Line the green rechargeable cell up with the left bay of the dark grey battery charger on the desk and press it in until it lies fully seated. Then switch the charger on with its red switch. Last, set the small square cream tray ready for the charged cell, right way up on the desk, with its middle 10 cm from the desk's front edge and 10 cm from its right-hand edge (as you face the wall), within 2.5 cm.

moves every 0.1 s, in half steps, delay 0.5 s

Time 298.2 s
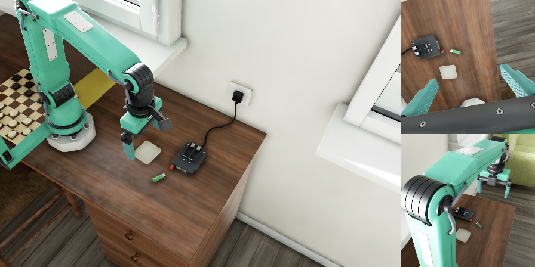C551 R475689394500600500451500413110

hold
R502518505500518500500
R508544514500546500500
R513574522500574500500
R516594527500594500460
R516604532500604500460
R518606532500608500461
R517608534500610500500
R518608532500610500500
R518608532500612500500
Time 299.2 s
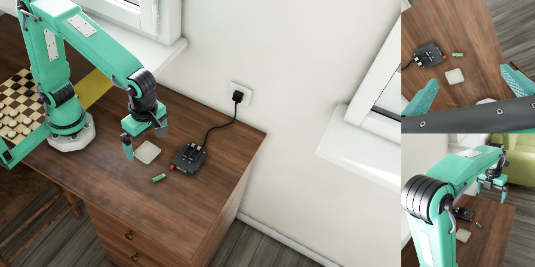C551 R476699397500600500425500434089

R516610532500612500500
R516610532498612499500
R515610529498612499500
R514608526498608499500
R511602521500602500500
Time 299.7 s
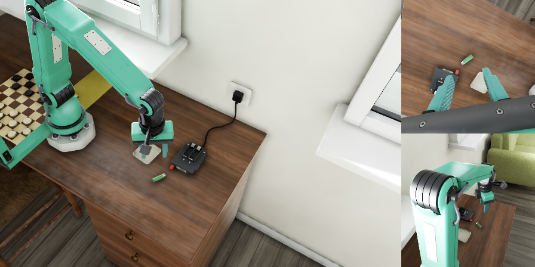C551 R480720404500600500400500503050

R507580515500580500500
R505548508500550500500
hold
hold
hold
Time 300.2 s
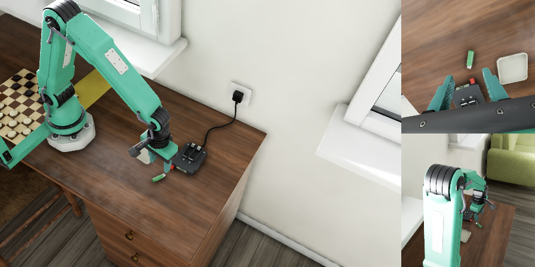C551 R483743409500600500430500571050

hold
R500522500500500500480
R500542500
R500556500
R500554500
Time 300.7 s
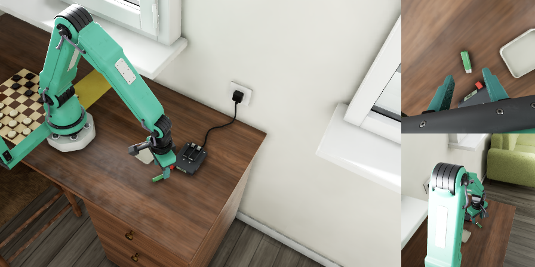C551 R483749410500600500447500585050

R500542500
R500526500
hold
hold
R500502500
R500502500500500500480
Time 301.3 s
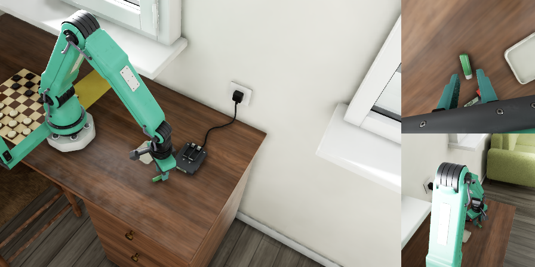C551 R483757410499600500447499585030

hold
hold
hold
hold
R500500500500500500496
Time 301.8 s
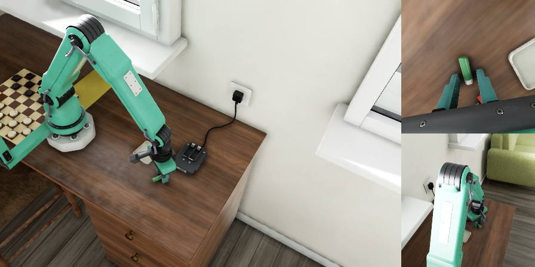C551 R483759410500600500447500585030

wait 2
R503480503500484500507
R505462504500466500500
R509452505501438498500
R510454508500414500500
R512460509500398500500
R513464511500390500500
R515468512500388500500
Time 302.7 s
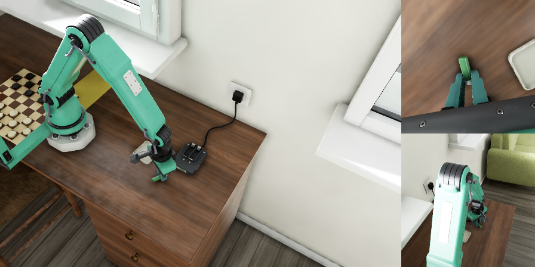C551 R484757411500600500442500581013

R516472514500386500500
R520474516500386500500
R523478519500386500500
R525480520500386500500
R526484522500386500500
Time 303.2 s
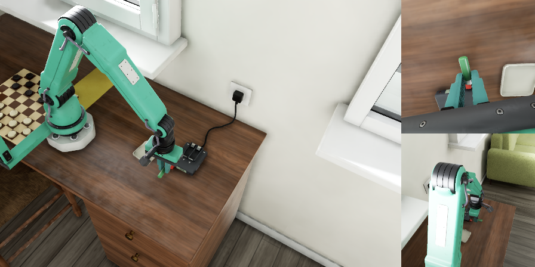C551 R486749412500600500404500527013

R528486523500386500500
R528490523500386500500
R528494523500386500500
R530496524500386500500
R530498524500388500500
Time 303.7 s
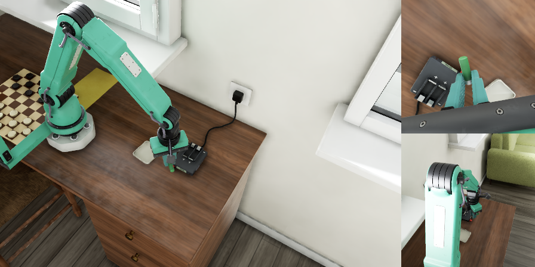C551 R490744416500600500413500451013

R530500524500388500500
R530500524500386500500
R528500523500386500500
R529500526500386500500
R530500524500386500500
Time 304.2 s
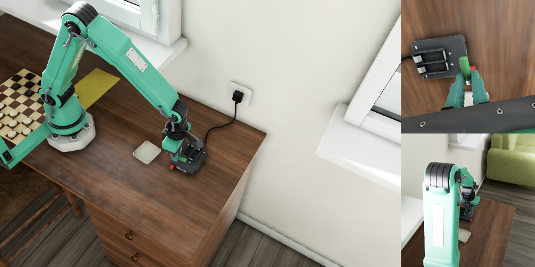C551 R496743421500600500474500403013

R530500524500386500500
R528498523500392500500
R519500518500422500500
hold
hold
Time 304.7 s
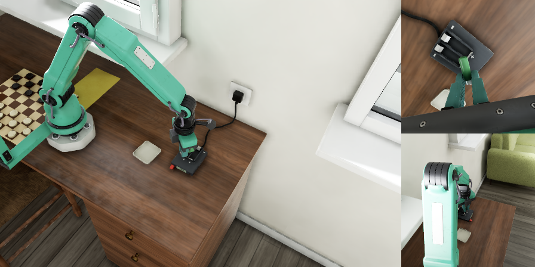C551 R502743426500600500550500414013

hold
R500500500500498500500
hold
hold
hold
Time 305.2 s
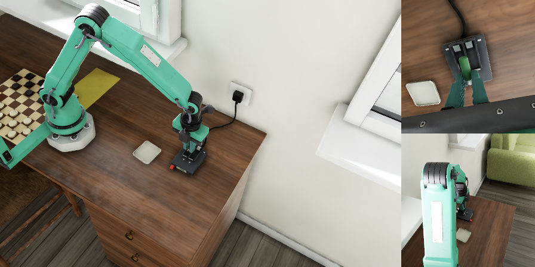C551 R505743429500600500585500448013

R495520509500498500509
R491538518500496500500
R490546520
R493540512
R496532505
R499526502
hold
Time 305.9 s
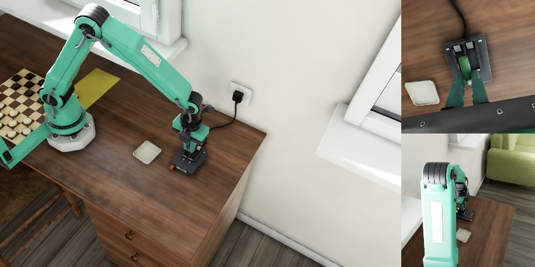C551 R505744430500600500586500449014

hold
R500504500
hold
hold
hold
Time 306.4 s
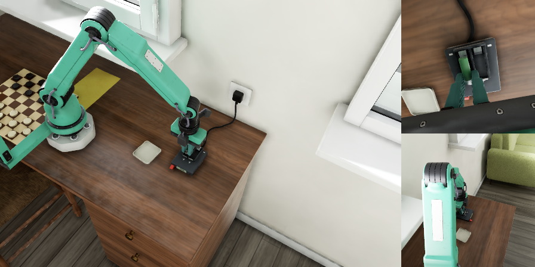C551 R504752432500600500587500450014

R500500500500500500510
hold
hold
hold
R501492503
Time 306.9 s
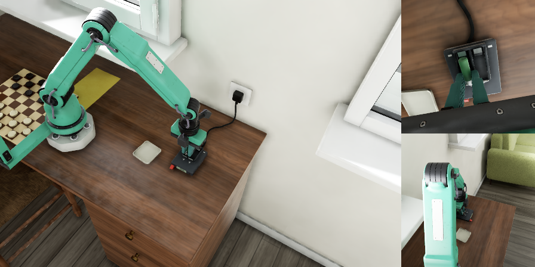C551 R504752432500600500587500450014

R504480508
R508470514
R512470519
R510476519
R506486513
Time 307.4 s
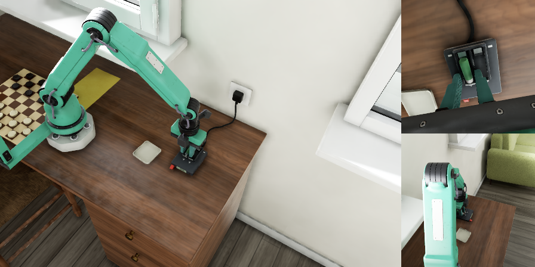C551 R504752432500600500587500450024

hold
hold
hold
R502500501500500500476
hold
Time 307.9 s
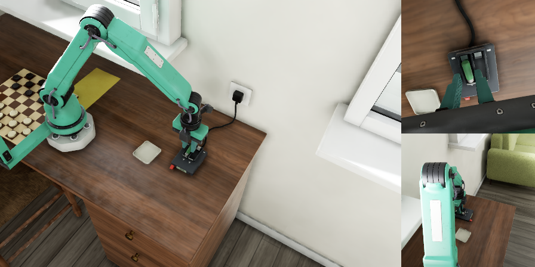C551 R506747435500600500587500450024

hold
hold
hold
hold
R498502499
R498508499
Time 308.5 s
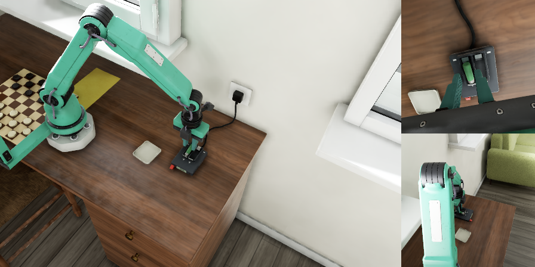C551 R506747435500600500587500450007

R499516497
R499520497
R501522498
R500520500
R498522499
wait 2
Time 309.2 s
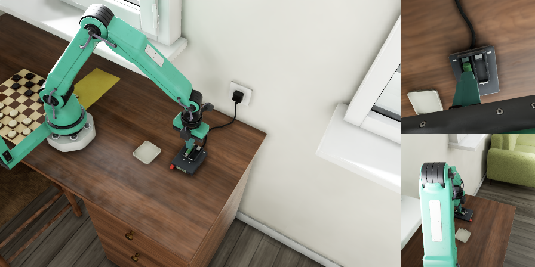C551 R506748435500600500587500450000

hold
R495490492500494496500
R488474481497488490540
R480472463496478483540
R475480448492472480540
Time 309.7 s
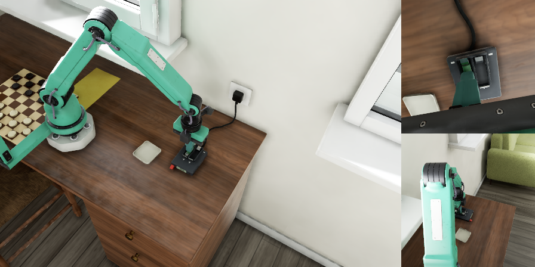C551 R506751435500600500587500450000

R469496439489468479540
R467504434487466478536
R467506434484466479500
R468506437484468481500
R477504453488478487500
